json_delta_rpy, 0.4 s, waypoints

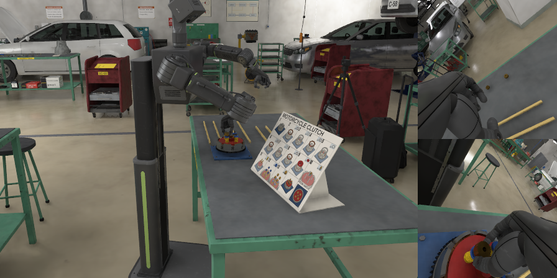R 251 134 963, 0 0 -100, -87 50 0, 10, tips 14 23 104, 14 55 105, 5 38 53, -9 36 47, -18 35 43. L 402 421 1138, 0 0 -100, -91 -42 0, 16, tips 14 -19 91, 14 -59 91, 5 -37 62, -8 -33 56, -18 -33 50. Base. Camera 474 -1608 1504, -17 94 -31, 98 18 0

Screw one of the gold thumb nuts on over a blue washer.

{"right": {"position": {"x": 0.3, "y": -0.2, "z": -1.6}, "rotation": {"roll": 0.3, "pitch": 0.0, "yaw": -18.0}, "grip": 0.00, "thumb": {"thumb_x": 1.8, "thumb_y": 16.8, "thumb_z": -5.1}, "index": {"index_x": 1.1, "index_y": -15.8, "index_z": -5.7}, "middle": {"middle_x": 0.0, "middle_y": 0.0, "middle_z": -0.1}, "ring": {"ring_x": -0.2, "ring_y": 0.2, "ring_z": 0.0}, "little": {"little_x": 0.6, "little_y": -0.9, "little_z": 0.8}}, "left": {"position": {"x": 0.1, "y": 0.3, "z": -0.2}, "rotation": {"roll": -0.1, "pitch": -0.1, "yaw": -0.6}, "thumb": {"thumb_x": -0.8, "thumb_y": -0.9, "thumb_z": 0.0}, "index": {"index_x": -0.4, "index_y": 0.3, "index_z": 0.0}, "middle": {"middle_x": 0.0, "middle_y": 0.0, "middle_z": 0.1}, "ring": {"ring_x": 0.0, "ring_y": 0.0, "ring_z": 0.1}, "little": {"little_x": 0.5, "little_y": -0.4, "little_z": -0.8}}, "base": {"forward": 0.0, "left": 0.2, "turn_left": 0.0}}
